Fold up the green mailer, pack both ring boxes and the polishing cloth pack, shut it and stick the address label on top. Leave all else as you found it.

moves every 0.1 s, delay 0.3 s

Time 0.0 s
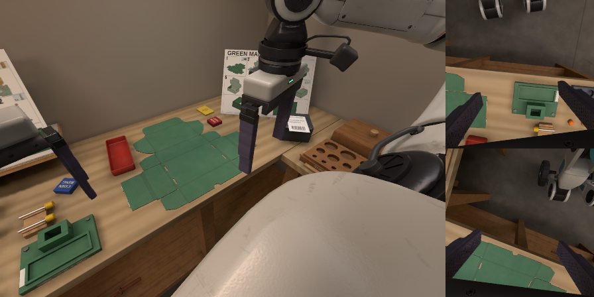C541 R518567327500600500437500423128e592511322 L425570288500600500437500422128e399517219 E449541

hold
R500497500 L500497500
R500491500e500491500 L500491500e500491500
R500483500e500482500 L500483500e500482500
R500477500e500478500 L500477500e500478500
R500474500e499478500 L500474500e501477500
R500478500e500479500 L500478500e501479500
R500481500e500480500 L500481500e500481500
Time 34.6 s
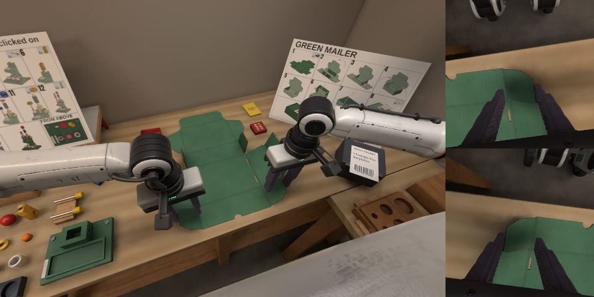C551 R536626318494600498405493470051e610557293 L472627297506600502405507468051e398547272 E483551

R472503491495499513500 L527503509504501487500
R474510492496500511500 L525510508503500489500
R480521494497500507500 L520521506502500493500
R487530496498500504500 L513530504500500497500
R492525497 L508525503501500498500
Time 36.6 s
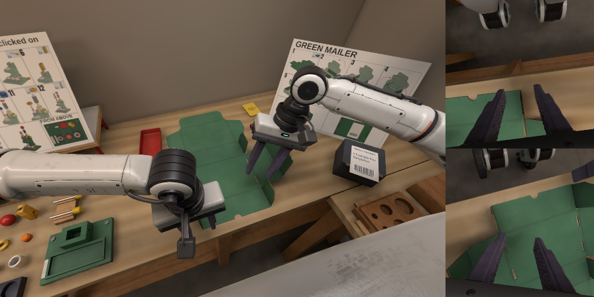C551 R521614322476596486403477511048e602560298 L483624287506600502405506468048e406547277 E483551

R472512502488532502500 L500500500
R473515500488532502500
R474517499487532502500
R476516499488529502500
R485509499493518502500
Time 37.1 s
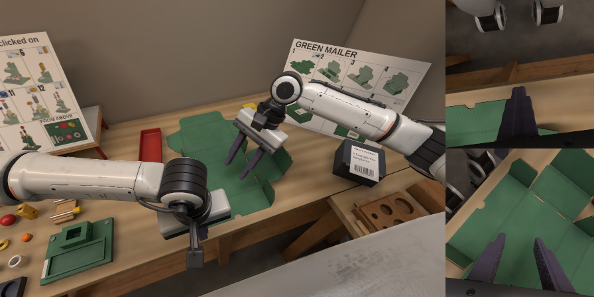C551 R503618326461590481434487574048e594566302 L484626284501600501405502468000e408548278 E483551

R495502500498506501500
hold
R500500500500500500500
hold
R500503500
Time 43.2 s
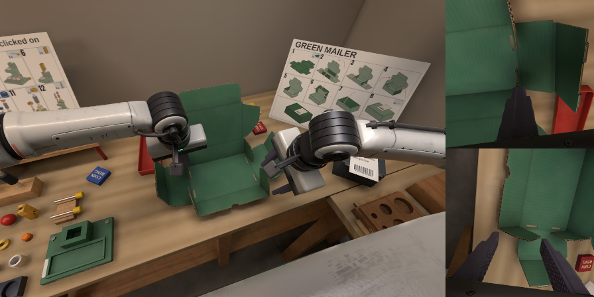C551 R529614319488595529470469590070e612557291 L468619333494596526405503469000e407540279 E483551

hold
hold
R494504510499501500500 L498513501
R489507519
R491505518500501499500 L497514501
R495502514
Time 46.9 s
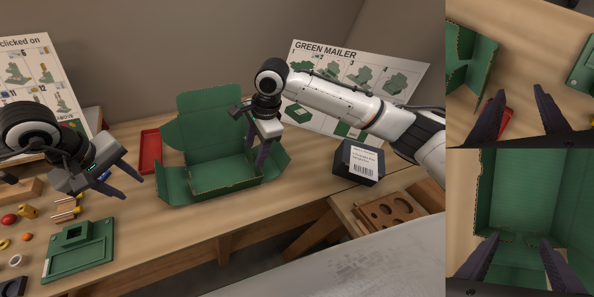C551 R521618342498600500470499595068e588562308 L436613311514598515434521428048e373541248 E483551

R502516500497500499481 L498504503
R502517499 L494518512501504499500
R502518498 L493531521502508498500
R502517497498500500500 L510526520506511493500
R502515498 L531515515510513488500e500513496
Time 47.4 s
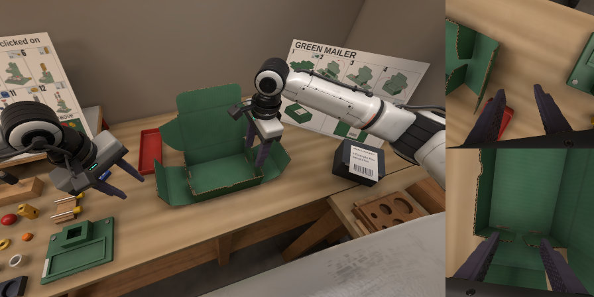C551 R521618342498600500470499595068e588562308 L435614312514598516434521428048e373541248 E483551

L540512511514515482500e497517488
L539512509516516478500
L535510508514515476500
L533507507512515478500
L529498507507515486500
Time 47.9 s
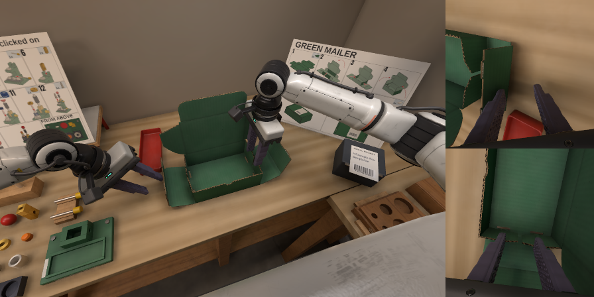C551 R521619341498600500469499595048e589562308 L445625319535590524426543448048e374550247 E483551

L527489506503514494500
L529484507500508500500
L529482508498503503500
L529486509498501504500
L528492510498500505500
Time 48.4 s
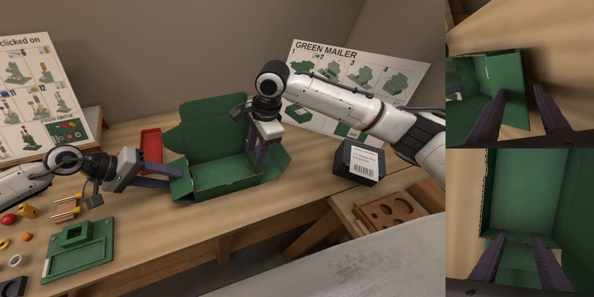C551 R521620341498600500469500595047e589562308 L462624323568570523434572478048e377561245 E483551

L519498507497500509500
L508503503496500514500
L503505502495500515500
L502505502494500515500
L502505502495500516500
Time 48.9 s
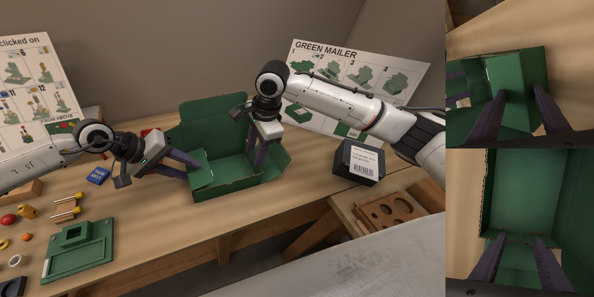C551 R521620341498600500469499595047e589562308 L474618327561577519426564477048e384556258 E483551

L502505502495500516500e525481524
L501506501495500515500
L501506501495500514500
L501507501495500514500
L500507502495500515500
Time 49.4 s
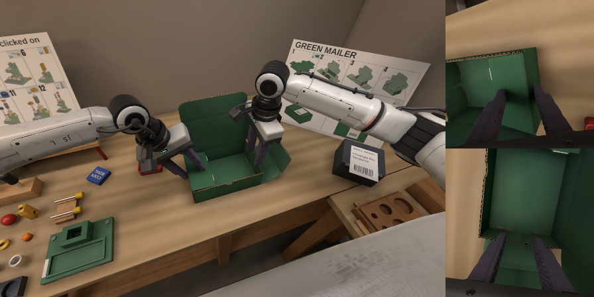C551 R521620341498600500469499595047e589562308 L475620327532594510410533472048e396546272 E483551

L500507502496500515500
L500507502496500513500
L500510501497500508500
L499513501499500503484
L499515501
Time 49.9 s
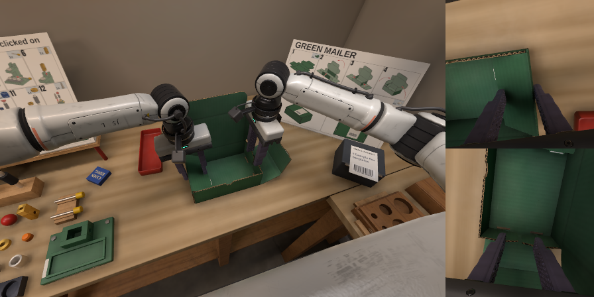C551 R521620341498600500470499595047e589562308 L475623327508600502405508470048e412541281 E483551

L500515501500500500470
L499513500
L501512501500500498466
L500513500500500499500
R502515497 L500512500
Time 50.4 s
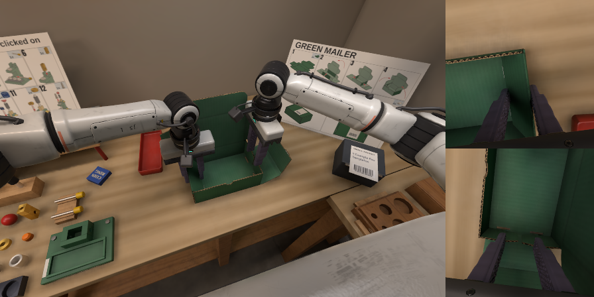C551 R521620342498600500470499595047e589562308 L474629327499600500405499470027e418543283 E483551

L499510499
R502515497 L499509499
L499508500
hold
hold
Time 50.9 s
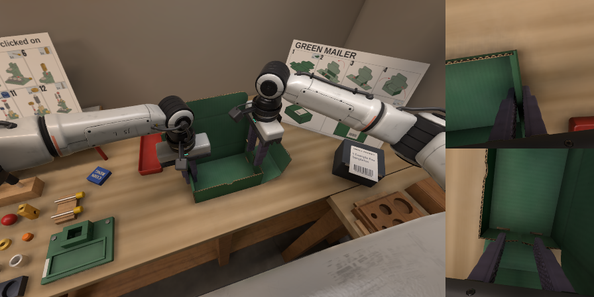C551 R521620342498600500470499595047e589562308 L472631327500600500405500470011e415544282 E483551

hold
R497497493498502502500 L501507500
R491481488497504507460
R477477484498507514460 L501507500
R466486480498509518460e511503492
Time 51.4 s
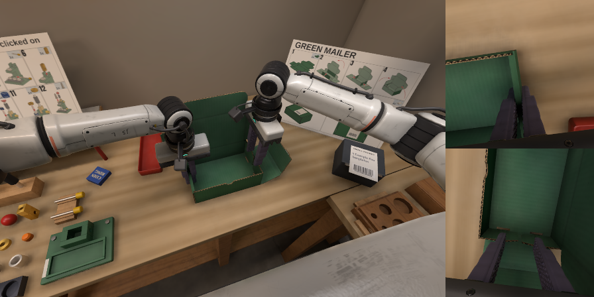C551 R521620342498600500470499595047e589562308 L471631326500600500405500470008e414544282 E483551

R460495479498509520460
R459497480498509521500
R459498479497510521500
R459498479497510521500
R459498479498510521500
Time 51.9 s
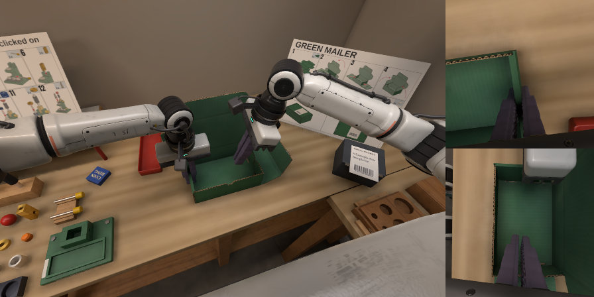C551 R505612330468595499485496599000e593564304 L471631326500600500405500470008e414544281 E483551

R459499480498509521500
R458504484498508519500
R460508489499507515500
R475511495500504508500e489523487
R492512499500501503500e494515489
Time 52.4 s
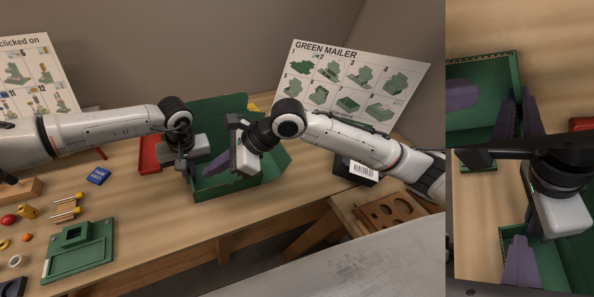C551 R482611319435576504504499600000e596574295 L471631326500600500405500470008e414544281 E483551

R501511501e500507492
R503511501 L501508500
R506517500 L500513500
R508524499 L500518500
R509528499 L500519500
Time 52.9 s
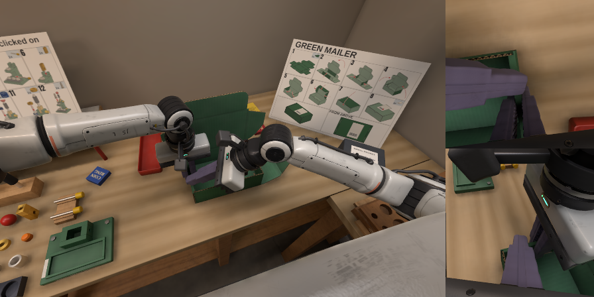C551 R473615316427568507509500600000e592584288 L471631326500600500405500470008e414544281 E483551

R510529499
R510530498
hold
hold
L499516499
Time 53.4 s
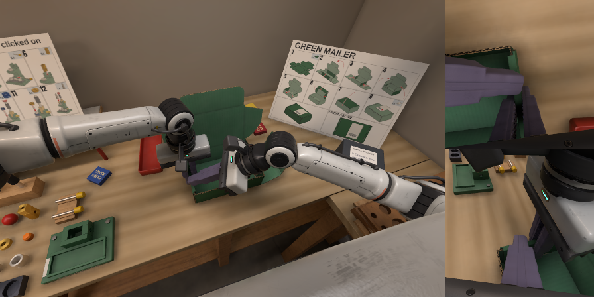C550 R474616318423563509510498600000e595585286 L471632327499600501405500470009e415545282 E483551

hold
hold
R504513500 L500512500
R503499501 L501508500
R516492503498499493500 L501507500
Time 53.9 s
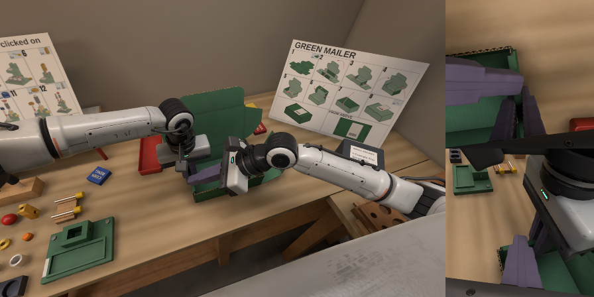C550 R474616318422562509510498599000e596585286 L471632327499600501405500470009e415545282 E483551

R533488506500498494540
R540491510501495489540
R539496514502491482540
R538499517502490479540
R538501519502490479540
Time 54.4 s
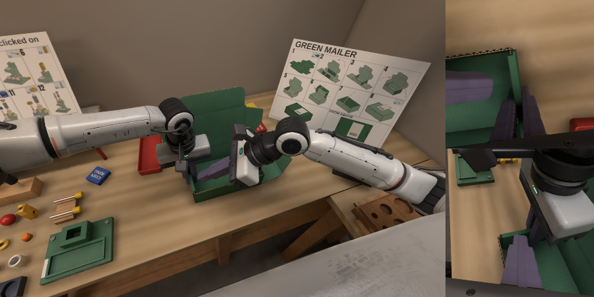C551 R483612318430571506508499600000e598580287 L471632326499600501405500470009e414544281 E483551

R538502520501490479537
R537502521502490479500
R536503522502490478500e488483520
R535505524502491478500
R531508528502491479500
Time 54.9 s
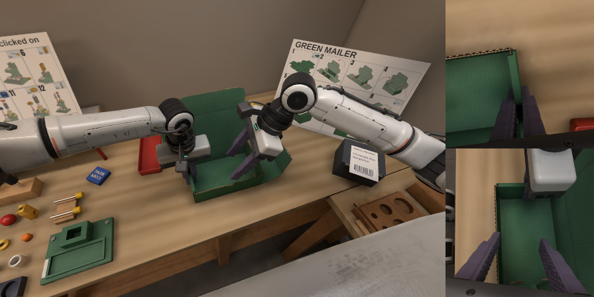C551 R504612328460592499488496599066e598569297 L471632326499600501405500470009e414544281 E483551

R526510528502491481500
R515507518502494488500
R505503507
hold
hold
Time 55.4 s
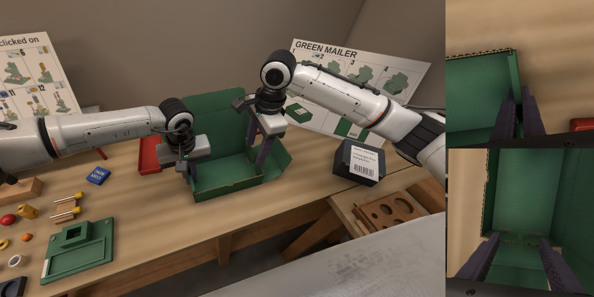C551 R521614341497600499470500595066e589562307 L471632326499600501405500470009e415544281 E483551

hold
hold
R500506501499501500496
R501512501
R501515500500500500500
R501514500
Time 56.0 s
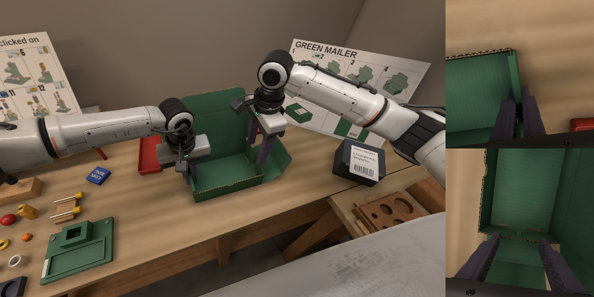C551 R522615342498600500469500595066e588561308 L471632326499600501405500470009e414544281 E483551

R500511500500500500487
R500514499
R500513499
R500514498
hold
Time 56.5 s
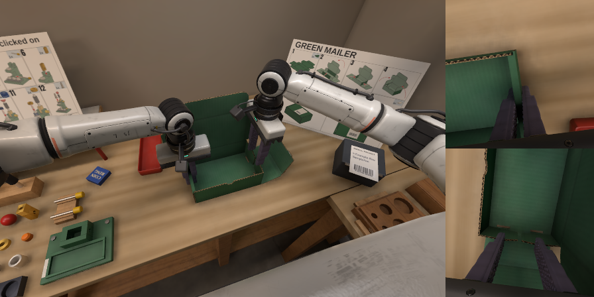C551 R522619342498600500470500595050e589563307 L471632326500600501405500470009e415544282 E483551

hold
L501506502499500499513
L501505502
L501505503
L501500502
L501483499
L501468498
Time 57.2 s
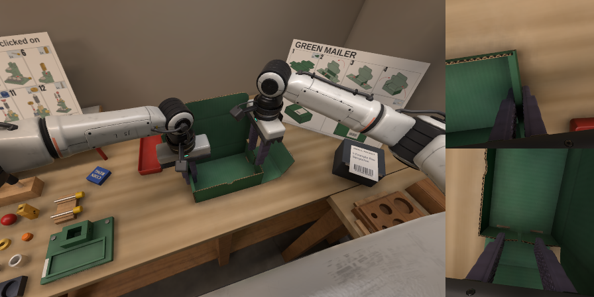C551 R522620342498600500470500595050e589563307 L471632327500600501405500470021e415545282 E483551

L501461497
L502464496499496501478
L504479491499476502500
L506494487499459502500
L503501491499470502500
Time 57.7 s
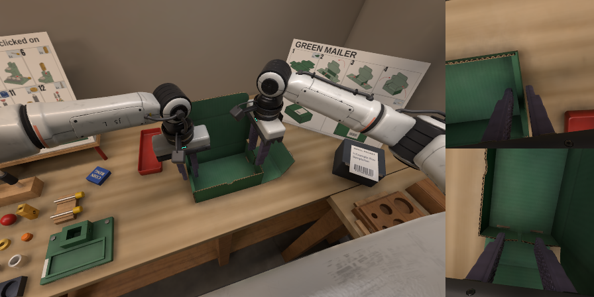C551 R522620342498600500470500595050e589563307 L472623326501600501405501470022e412539281 E483551

L501502498499489501500
hold
hold
L500507501
L500512501
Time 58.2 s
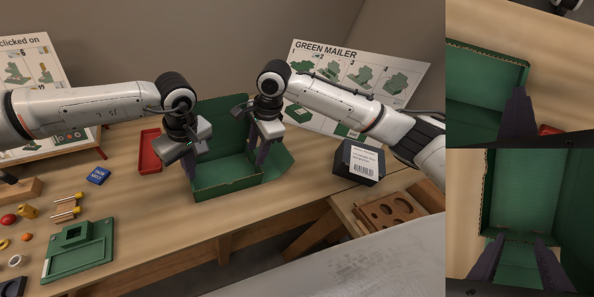C551 R522620342498600500470500595050e589563307 L473615321497600499426498433000e413535282 E483551

L500514502
L500512502
L500516502
L500519502
hold
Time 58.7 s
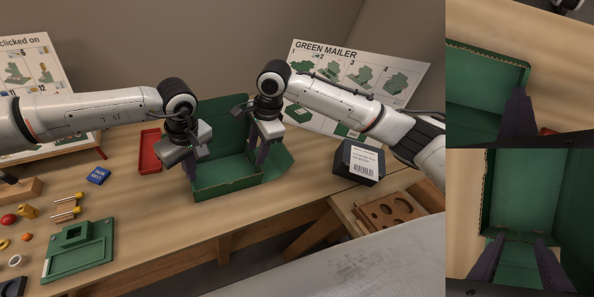C551 R522620342498600500470499595050e589563307 L474618321497600499426497433000e413537282 E483551

R500515498 L499519502
hold
hold
R500504500499500500500 L500518502
R502493500500499500500 L500516502
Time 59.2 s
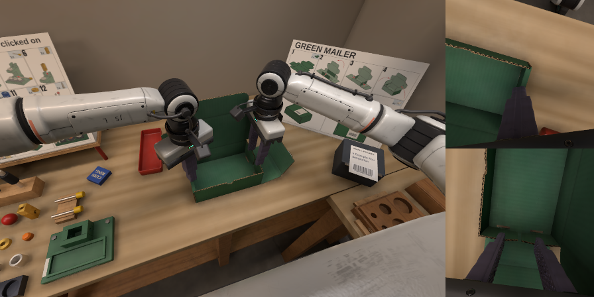C550 R522620343498600500470499595050e588564308 L474618322497600499426497433000e414537283 E483551

R513478495502491502500 L499515502500500499500
R527467492503481503500 L499513502
R540475502504471504500
R546486515504465505500
R549493521504463505500
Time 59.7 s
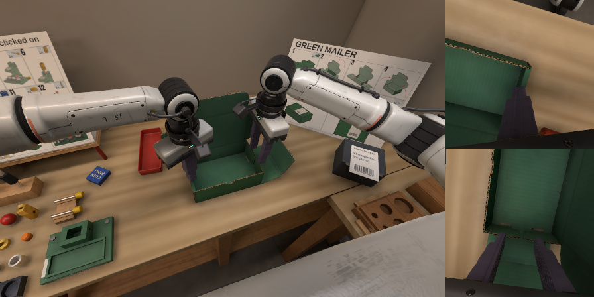C551 R523617341498600501467499595049e592561306 L474618321497600499426497433000e414537282 E483551

R549497522505462505500
R542511520506462505500e524485477
R532525516505465504500e515491484
R518520510503478502500e507499491
Re502500497
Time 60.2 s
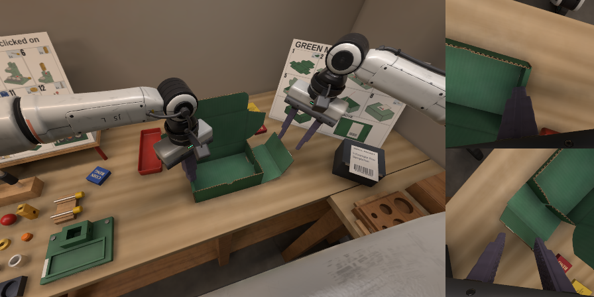C551 R549606347486599505416485553049e613551293 L474618321497600499426497433000e413537282 E483551

hold
R500501502
R500505503500499500500
R500519512500496501500 L500512502
R497531518500493503500 L500511502
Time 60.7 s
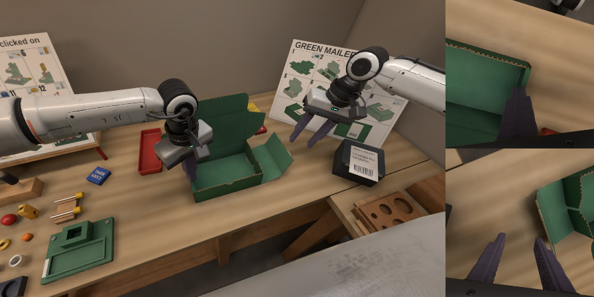C551 R558613351480598505405479521049e617549288 L474618321497600499426497433000e413537282 E483551

R482527508501490509500
R467516493501488516500
R462512486501486522500
R465513486500485527500
R467512488498484528500
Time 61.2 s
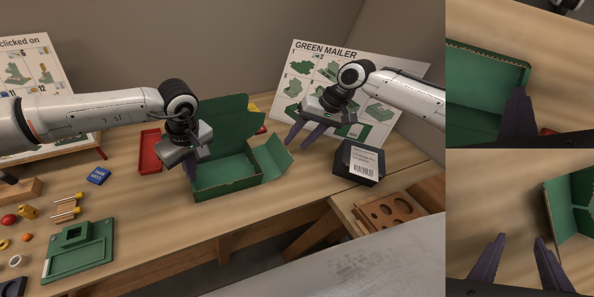C551 R557621355475597503404475514049e614554290 L474618321497600499426497433000e414537282 E483551

R469507489497484524500
R473498489498485515500
R476490489499487506500
R473486489499492499500 L500511501
R473484491500497496500
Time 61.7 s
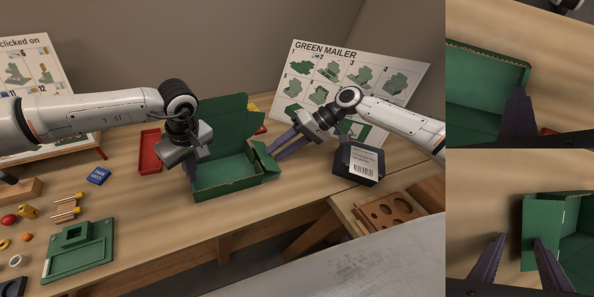C551 R538627348436576491425435489049e611563289 L474618321497600499426497433000e413537282 E483551

R473486493501499495500
R473492493502499495500
R481499495503500491500
R492503499504500487500
R498505500504500485500
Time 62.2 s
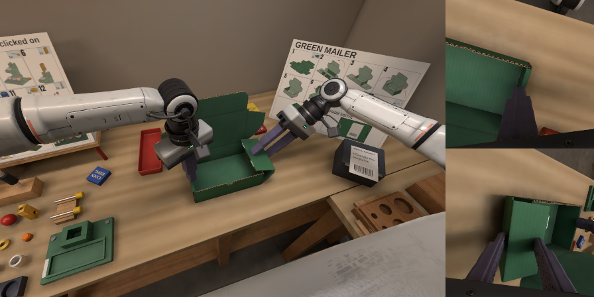C551 R523619342435573480430432479049e606564293 L474618321497600499426497433000e413537282 E483551

R499505501504500484500e491492513
R499505501504500484500
R499505501505500484500
R499506501505500485500
R499506501504500486500
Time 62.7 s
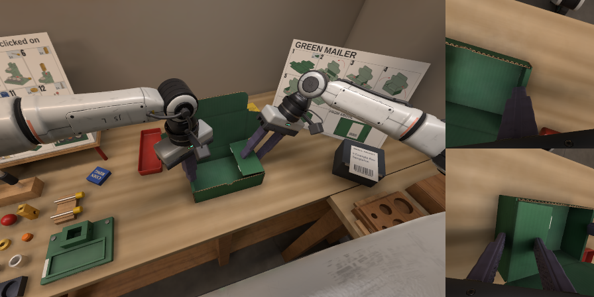C551 R517619341455588486416452474049e602561299 L474618321497600499426497433000e413537282 E483551

R500507501504500486500
R500507501504500485500
R499506501504500485500
R499507501504500487500
R501510501502500492500
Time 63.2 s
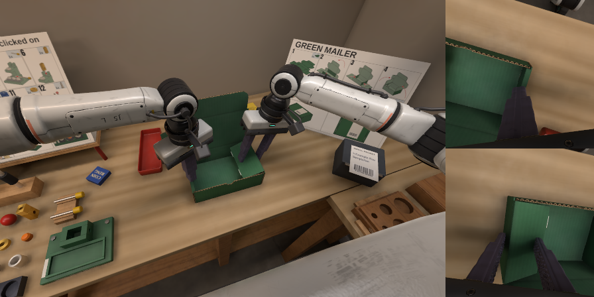C551 R517621341479597494407478471049e594560306 L474618321497600499426497433000e413537282 E483551

R501513502500500497483
R501516502
R500516501500499500469
R502513501
R502510501500500501490
